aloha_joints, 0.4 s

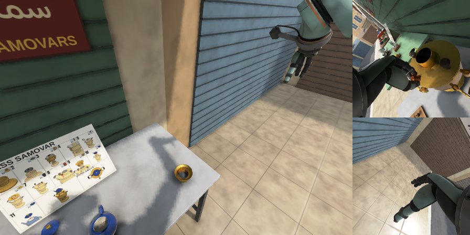R joints 124 80 -104 82 -136 114 -138, 520 -438 577, 0 0 -100, 50 -87 1, 81, tips 13 -10 103, 18 89 104, 3 90 105. L joints 2 55 38 81 57 -133 121, 244 746 274, 0 0 -100, 43 -90 1, 11, tips 12 -26 104, 20 -50 105, 5 -49 105. Torso joints 319. Base. Camera 110 -8 744, 80 -9 -60, -10 -99 1
[0.032, 0.963, 0.660, 1.414, 0.993, -2.320, 2.110, 0.14, 0.012, -0.026, 0.104, 0.020, -0.050, 0.105, 0.005, -0.049, 0.105, 2.166, 1.399, -1.817, 1.437, -2.382, 1.993, -2.410, 1.00, 0.013, -0.010, 0.103, 0.018, 0.089, 0.104, 0.003, 0.090, 0.105, 0.319, 0.000, 0.000, 0.000]

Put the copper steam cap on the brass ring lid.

[0.008, 0.991, 0.647, 1.311, 0.933, -2.190, 2.071, 0.00, 0.013, -0.034, 0.102, 0.019, -0.046, 0.105, 0.005, -0.046, 0.103, 2.165, 1.398, -1.817, 1.435, -2.382, 1.992, -2.411, 1.00, 0.013, -0.010, 0.103, 0.018, 0.089, 0.104, 0.003, 0.090, 0.105, 0.319, 0.000, 0.000, 0.000]
